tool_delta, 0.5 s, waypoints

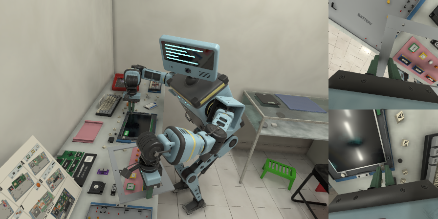R -162 702 1253, 0 100 0, -100 0 3, 10. L -5 629 526, 1 100 0, -36 1 93, 26. Base. Camera 742, 4 48 88, 100 -9 0

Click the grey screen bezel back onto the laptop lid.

R500496514500500500490 L500500500500500502474 B500500500
